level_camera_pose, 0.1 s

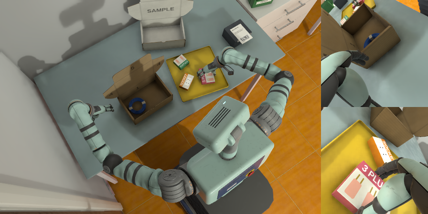R 226 1454 715, 0 100 0, -99 0 -15, 74, tips 13 -6 105, 18 81 105, 4 81 105. L -328 1359 441, -10 98 -16, -76 -18 -63, 81, tips 13 27 93, 18 -106 94, 4 -105 95. Base. Camera 2256, -2 94 34, 100 2 0
R557864429500600500401500485074t500500500i500500500m500500500 L418840360490598484424482437081t500500500i500500500m500500500 B500500500

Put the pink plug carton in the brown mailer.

R557864429500600500401500485071t500499500i500501500m500495500 Li500501500
